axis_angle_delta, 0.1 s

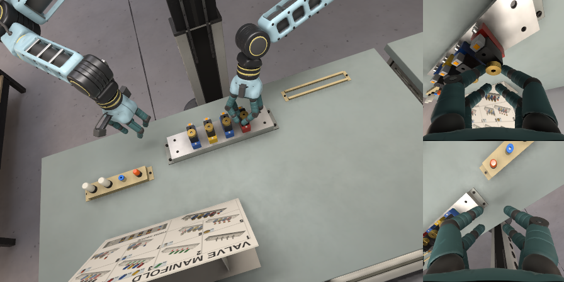R 413 -300 170, 0 0 -100, -61 -79 0, 33, tips 18 -24 131, 19 25 131, -19 25 131, -19 -24 131. L 468 5 121, 34 -26 -90, 63 78 1, 20, tips 18 18 132, 19 -18 132, -19 -11 130, -19 11 130. Base. Camera 834 -110 763, -45 1 -89, 29 95 -14

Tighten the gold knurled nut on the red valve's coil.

right position: 0.0 0.0 0.0; index: 0.0 -0.1 0.0; middle: 0.0 0.0 0.0; ring: 0.0 0.0 0.0
left position: -0.8 -0.4 0.0; rotation: -0.01 0.01 -1.00 34.0; gripper: 0.5; thumb: 0.0 -1.3 -0.5; index: 0.0 1.8 -0.8; middle: 0.0 1.0 -0.5; ring: 0.0 -0.9 -0.4
base: 0.0 0.0 0.0
